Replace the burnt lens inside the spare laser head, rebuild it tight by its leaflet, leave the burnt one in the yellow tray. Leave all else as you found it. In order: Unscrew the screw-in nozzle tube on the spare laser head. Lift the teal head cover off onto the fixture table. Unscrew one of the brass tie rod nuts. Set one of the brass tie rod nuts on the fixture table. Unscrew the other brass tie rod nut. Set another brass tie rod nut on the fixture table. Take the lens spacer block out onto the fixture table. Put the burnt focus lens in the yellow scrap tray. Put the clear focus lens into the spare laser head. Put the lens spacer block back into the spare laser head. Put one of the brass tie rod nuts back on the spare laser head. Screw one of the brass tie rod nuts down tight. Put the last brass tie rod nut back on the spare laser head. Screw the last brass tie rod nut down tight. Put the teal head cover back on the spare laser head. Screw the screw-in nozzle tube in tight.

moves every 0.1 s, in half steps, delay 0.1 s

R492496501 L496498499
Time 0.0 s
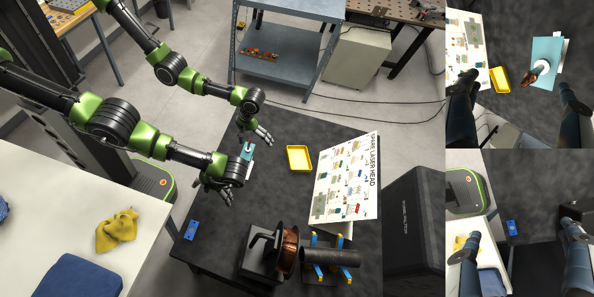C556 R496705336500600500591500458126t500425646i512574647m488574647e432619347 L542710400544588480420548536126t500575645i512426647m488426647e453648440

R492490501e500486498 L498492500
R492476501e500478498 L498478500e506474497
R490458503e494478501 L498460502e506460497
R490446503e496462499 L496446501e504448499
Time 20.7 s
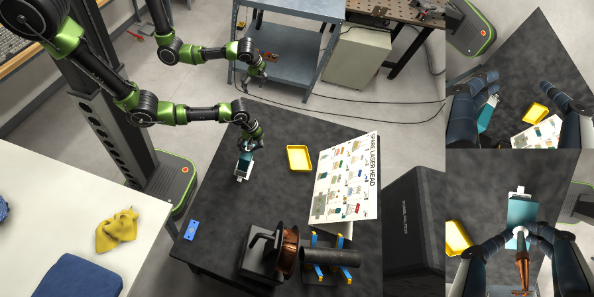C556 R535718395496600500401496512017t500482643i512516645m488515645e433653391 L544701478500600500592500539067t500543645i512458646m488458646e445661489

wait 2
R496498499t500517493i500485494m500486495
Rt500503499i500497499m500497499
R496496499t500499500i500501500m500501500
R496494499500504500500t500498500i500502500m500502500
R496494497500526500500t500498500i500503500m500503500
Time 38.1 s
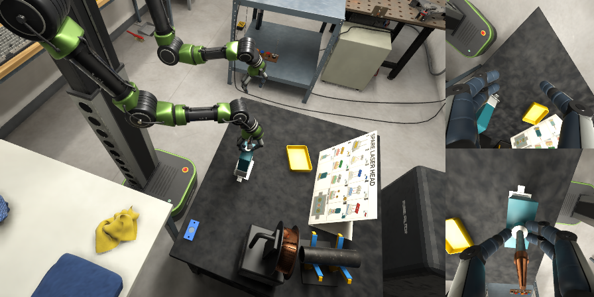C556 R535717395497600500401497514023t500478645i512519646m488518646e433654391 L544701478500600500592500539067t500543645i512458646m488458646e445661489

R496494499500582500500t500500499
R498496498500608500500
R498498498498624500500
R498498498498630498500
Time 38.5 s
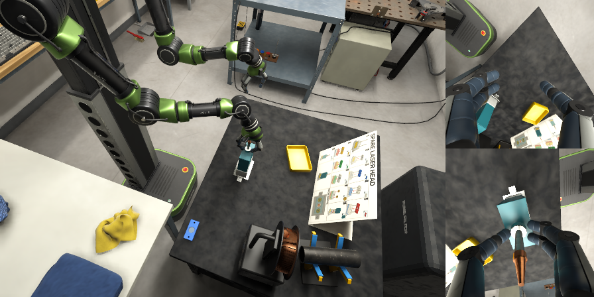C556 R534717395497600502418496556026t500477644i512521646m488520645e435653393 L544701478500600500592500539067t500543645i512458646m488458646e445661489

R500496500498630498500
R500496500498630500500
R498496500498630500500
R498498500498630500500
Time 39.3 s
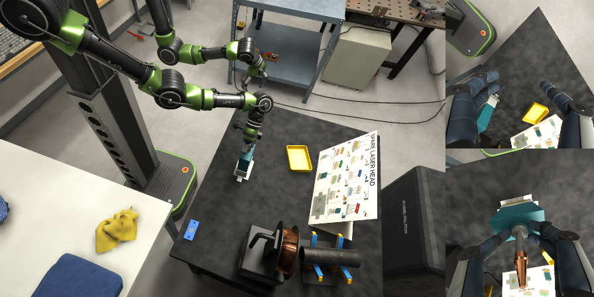C556 R535717395503600502552496585026t500477644i512521646m488520646e458636398 L544701478500600500592500539067t500543645i512458646m488458646e445661489

R494500499503578496500
R494500499503556496500i500501500m500502500
R494500499503532496500t500499501i500502500m500503500
Rt500498501i500503500
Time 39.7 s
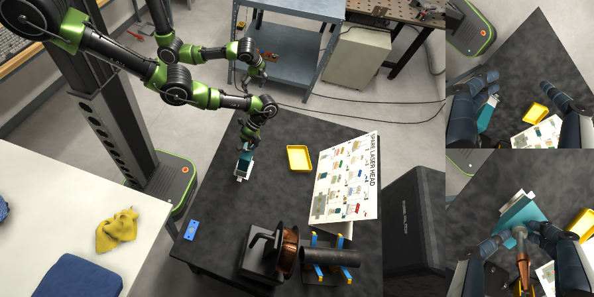C556 R535717395507600501584494554026t500477644i512521646m488521646e465630396 L544701478500600500592500539067t500543645i512458646m488458646e445661489

R496498497m500503501
R498498498500502500500t500498501i500502501
hold
R496498499500500500500
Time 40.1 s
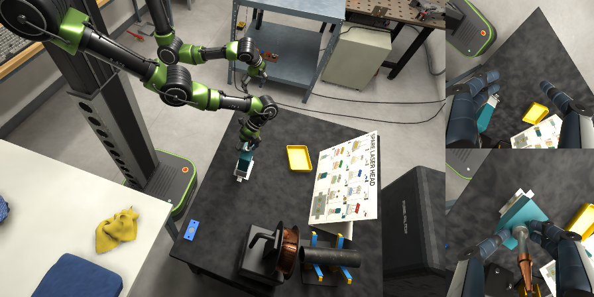C556 R535718395507600501586493551032t500475645i512524646m488524646e464630396 L544701478500600500592500539067t500543645i512458646m488458646e445661489

Rt500504500i500495500m500495500
hold
Rt500504500i500495500
Rt500504500i500496500m500496500
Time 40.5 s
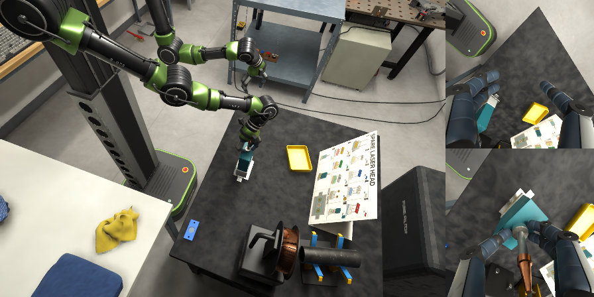C556 R534718395507600501586493551025t500478645i512521647m488520646e465630396 L544701478500600500592500539067t500543645i512458646m488458646e445661489

Rt500509497i500492498m500493498
Rt500522490i500483493m500483493
Rt500522490i500483493m500482493
Rt500520492i500485495m500483494
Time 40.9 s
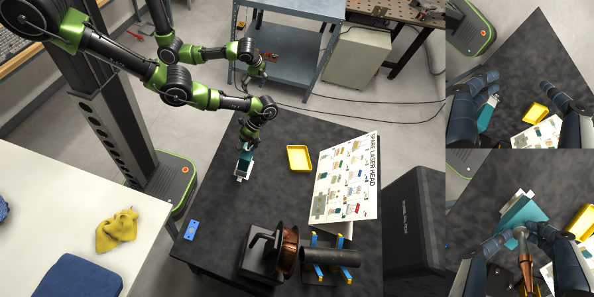C556 R534718395507600501586493551018t500482644i512516646m488517646e465630396 L544701478500600500592500539067t500543645i512458646m488458646e445661489

R498496500500488500500t500518493i500486495m500484495
R498496500499466504500i500487495m500485495
R500496500497434506500t500517493m500486495
R500498500497404508500i500488495
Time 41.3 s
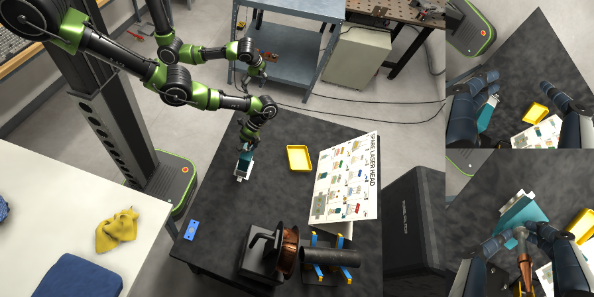C556 R534718395506600502580494560018t500482644i512516646m488517646e464630396 L544701478500600500592500539067t500543645i512458646m488458646e445661489

R500498500497382506500t500519492i500487495m500485494
R500498500497372504500t500521491i500486494m500484494
R498498500498370502500t500522490i500485494
R498498500498368500500
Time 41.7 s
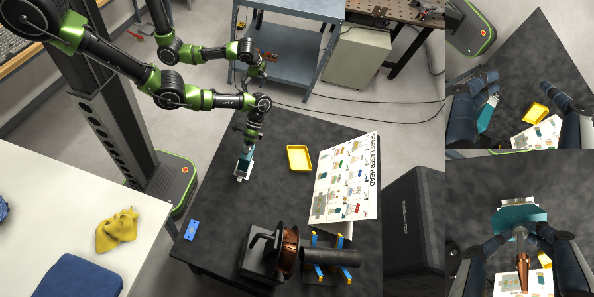C556 R535718395501600503526496596018t500481644i512516646m488516646e458637398 L544701478500600500592500539067t500543645i512458646m488458646e445661489

R498498500498368500500m500484494
R498498502498368498500
R498498502498368498500
R498498502500368498500
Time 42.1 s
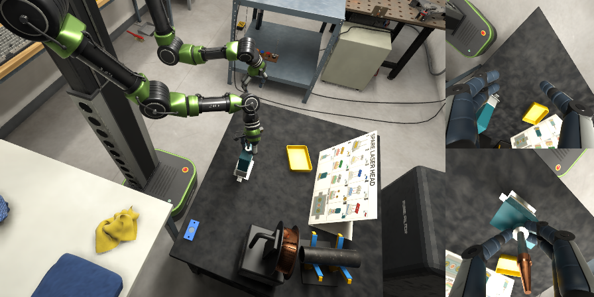C556 R535718395498600503452496588017t500482644i512516646m488517646e444647396 L544701478500600500592500539067t500543645i512458646m488458646e445661489

R498498500500376498500
R498498498500390498500
R498498500501410496500
R498498500501432496500
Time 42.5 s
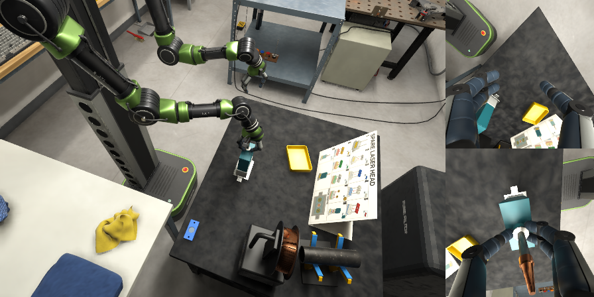C556 R535718395497600500405497530017t500482644i512516646m488517646e434653392 L544701478500600500592500539067t500543645i512458646m488458646e445661489

R498498500500456498500
hold
Rt500520491m500482493
hold
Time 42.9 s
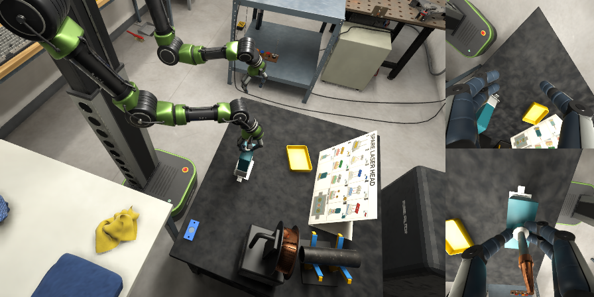C556 R535718395497600500401497511017t500482644i512516646m488517646e433654391 L544701478500600500592500539067t500543645i512458646m488458646e445661489

hold
Rt500516494i500488496m500487495
Rt500505499i500496499m500495499
R498496500t500499500i500501500m500501500
R498492500t500498500i500502500m500502500
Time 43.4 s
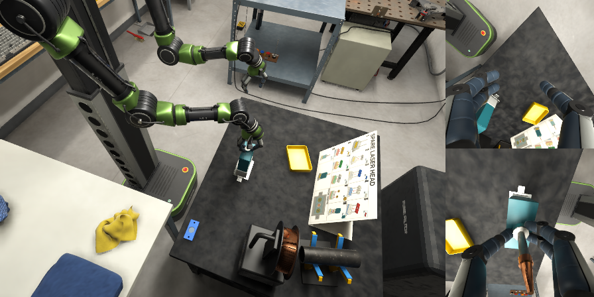C556 R535717395497600500401497511019t500481645i512517646m488518646e433654391 L544701478500600500592500539067t500543645i512458646m488458646e445661489

R498474502t500497500i500503500m500503500
R497458508500498500500t500497500i500504500m500504500
R501456535
R503468563500500500500t500498500i500504500m500504500
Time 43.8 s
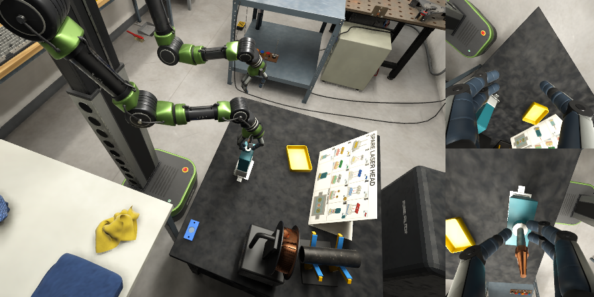C556 R535713396497600500401497511026t500477645i512520646m488521647e432654392 L544701478500600500592500539067t500543645i512458646m488458646e445661489

R508470586500506500500t500498500i500503500
R507464592500512500500t500498501i500503500 L497500494498502500500
R506436574500526500500 L494504455490514503500
R502412545501538496500 L490510410481528505500
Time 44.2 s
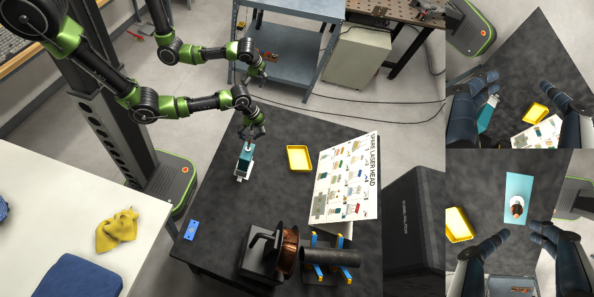C556 R536708410497600500401497515032t500475645i512524646m488524647e436652397 L544701477500600500593500538067t500543645i512458646m488458646e445661489

R496404516504552482500t500499500 L487512375475538507500
R487414494511560465500 L485514361471542506500
R477432475517576452500 L484514356469542504500
R469444463524590447500 L484514356467542501500
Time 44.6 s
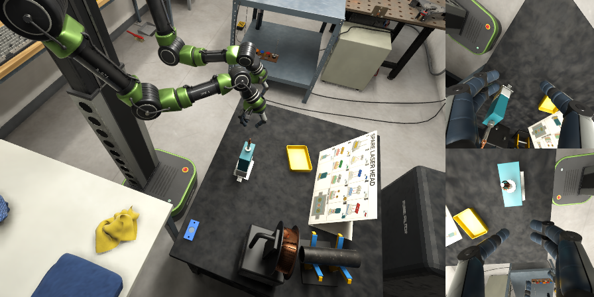C556 R536693413510599503410508544034t500474645i512525646m488525647e430654398 L543704457495599486598508517067t500543645i512458646m488458646e447661487

R463456450534606448500 L486514359468542500500
R460468442543616454500 L486514359466542499500
R459478432552622459500 L486516359466540497500
R458488427560626464500 L487516361464540497500
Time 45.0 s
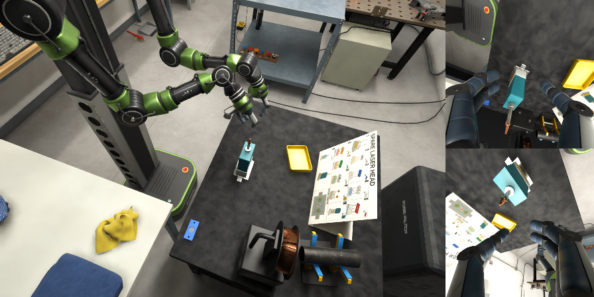C556 R532686406538592506448515584034t500474645i512525646m488525647e421658396 L541706436490596473599509494067t500543645i512458646m488458646e450660485

R456494423567624469500 L486520369466536495500
R454498425571620472500 L487526379469532494500
R454500425574616474500 L484544399477522495500
R454502427576612476500 L481562419484514496500
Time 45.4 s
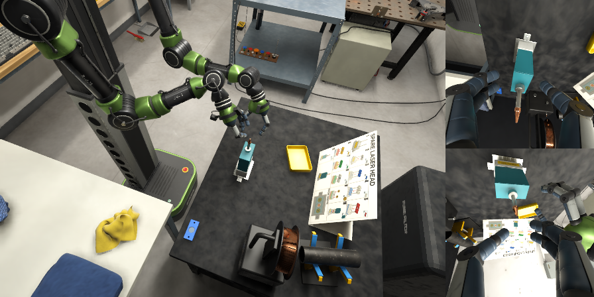C556 R525684392562579503525477594034t500474645i512525646m488525647e412660392 L539711410483589457595503469067t500543645i512458646m488458646e455658480

R456500427579608481500 L480570439
R455500429581604483500 L482570453
R457498429581602483500 L487558466
R457500429583602485500 L487546476
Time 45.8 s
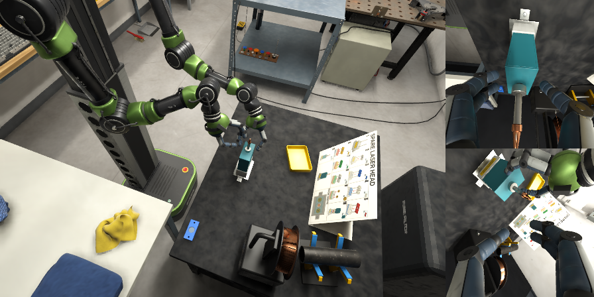C556 R519684381570571497563441551034t500474645i512525646m488525647e409661389 L536720400482587454594500465067t500543645i512458646m488458646e457657477

R457498429583602487500 L492528485
R457498429584602490500
R457498429584602492500
R459498430584602492500
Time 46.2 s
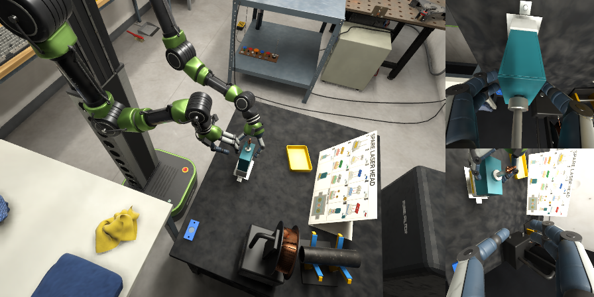C556 R511684367571570487563430467034t500474645i512525646m488525647e403662386 L535727397483587453594500465067t500543645i512458646m488458646e458656475

R459498430581604495500
R459498430581606501500
R459496430580610505500
R459498430578614509500
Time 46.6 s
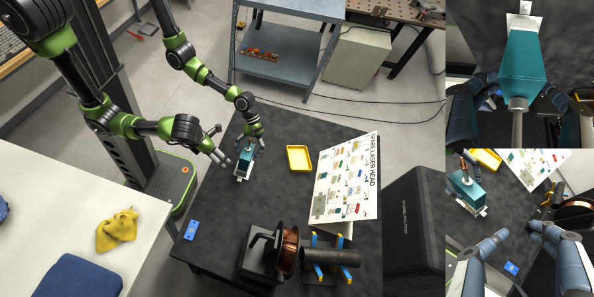C556 R505684356563575481529455416034t500474645i512525646m488525647e400662386 L535727397483587453594500465067t500543645i512458646m488458646e458656475

R459498430575620511500
R460500428571624510500
R460502428566630507500
R459508430560632506500
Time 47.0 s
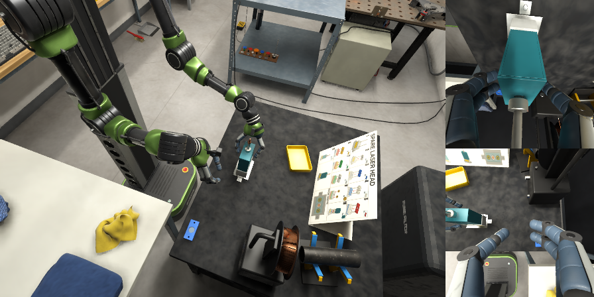C556 R498684342542589481457501410034t500474645i512525646m488525647e399662385 L535727397483587453594500465067t500543645i512458646m488458646e458656475

R463514436553626510500
R468520441548618517500
R476528452542600530500
R485540464537580540500
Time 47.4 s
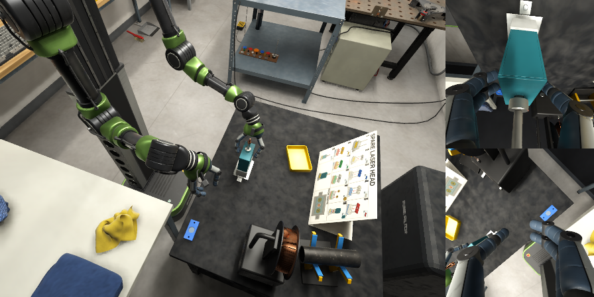C556 R492686332525596486411517457034t500474645i512525646m488525647e398662385 L535727397483587453594500465067t500543645i512458646m488458646e458656475

R493564479529560536500
R497582490519544525500
R496568499509528511500
hold
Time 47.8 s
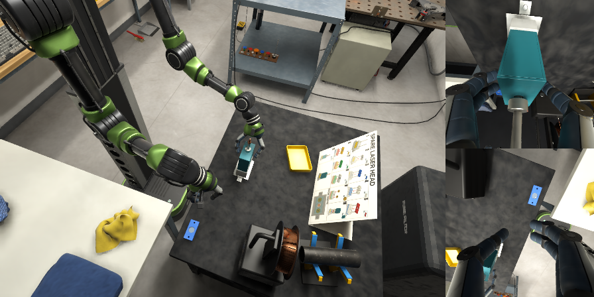C556 R490697327502600500400502499034t500474645i512525646m488525647e405661380 L535727397483587453594500465067t500543645i512458646m488458646e458656475

R495510503498504500500
hold
hold
hold
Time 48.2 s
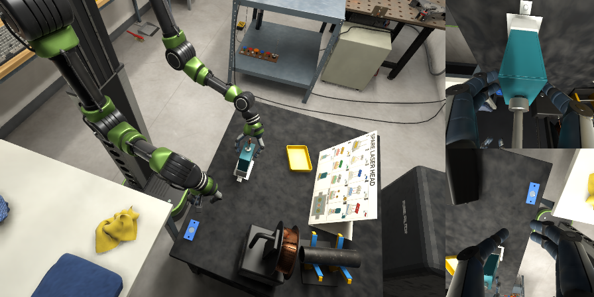C556 R489701327500600500400500505034t500474645i512525646m488525647e404661380 L535727397483587453594500465067t500543645i512458646m488458646e458656475

hold
hold
R499496504 L499498504
hold
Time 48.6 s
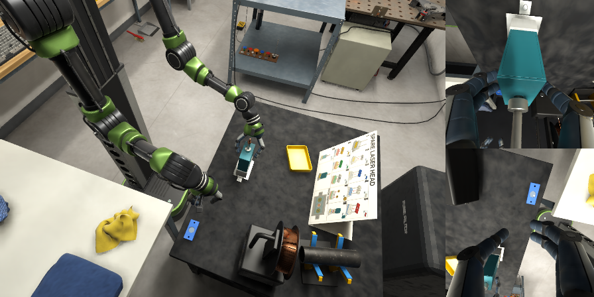C556 R490701327500600500400500504034t500474645i512525646m488525647e404661380 L535727397483587453594500465067t500543645i512458646m488458646e458656475

hold
R500498502
hold
hold
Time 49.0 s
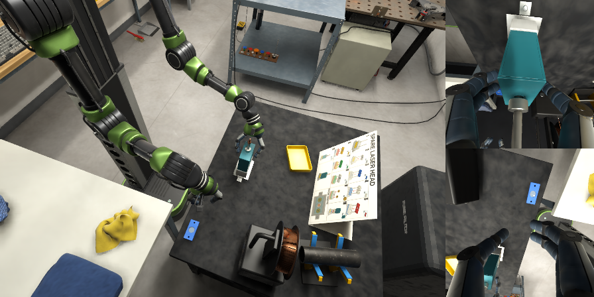C556 R490701327500600500400500504034t500474645i512525646m488525647e404661380 L535727397483587453594500465067t500543645i512458646m488458646e458656475

hold
Lt500495500i500505500m500505500
hold
Lt500495500i500505500m500505500
Lt500495500i500505500m500505500
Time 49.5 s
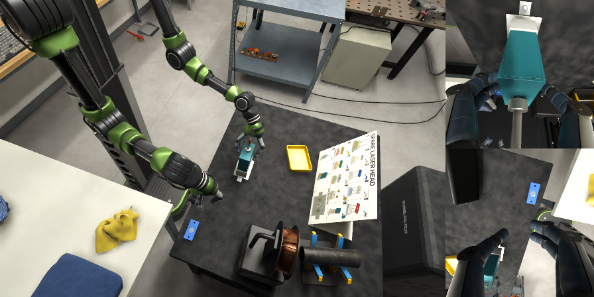C556 R490701327500600500400500504034t500474645i512525646m488525647e405661380 L535727397483587453594500465061t500539645i512461646m488461646e458656475

Lt500495500i500505500m500505500
Lt500495500i500505500m500505500
L498498500t500495500i500505500m500505500
Lt500495500i500505500m500505500
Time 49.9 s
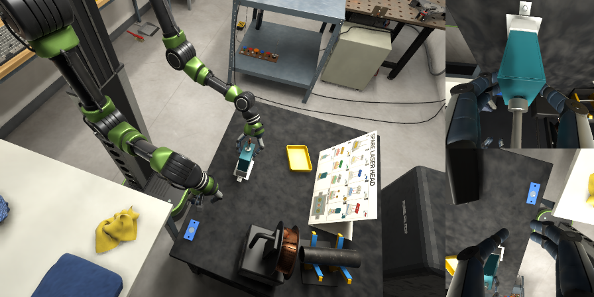C556 R490701327500600500400500504034t500474645i512525646m488525647e405661380 L535727397483587453594500465049t500533645i512467647m488467647e458656475

Lt500499500i500501500m500501500
L498490502t500490498i500507499m500507499
R500500502 L498478502t500481495i500514497m500514497
R518504529500498500500 L498448502t500476492i500519495m500519495
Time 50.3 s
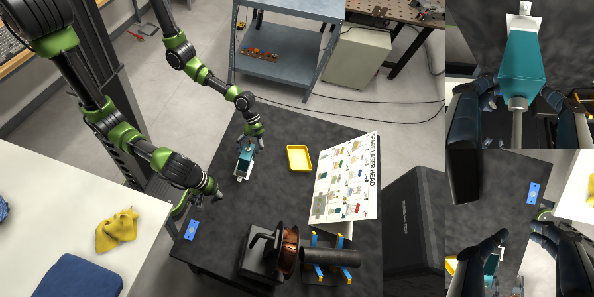C556 R490701327500600500400500504034t500474645i512525646m488525647e405661380 L535726397483587453594500465044t500530645i512469647m488469647e458657475

R543510567500494502500 L500416502
R567514600500492502500 L500390502t500477492i500521494m500521494
R577518616500490502500 L499378504
R580518618500488500500 L501380508500498502500
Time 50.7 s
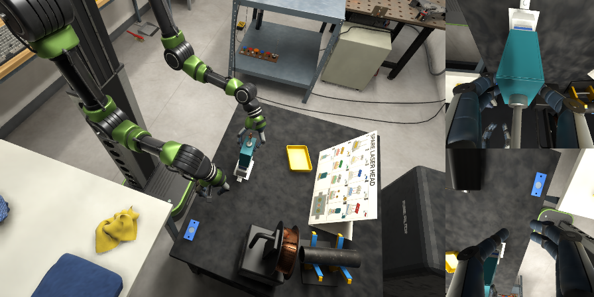C556 R499704341499600500400499501034t500474645i512525646m488525647e407661382 L535711397483587453594500465043t500529645i512469647m488469647e456657476

R580520618500488500500 L502384514
R580520618500488500500 L516412545500490500500
R580520618500490500500 L531446583502484500500
R580518618502490500500 L544478619502476500500
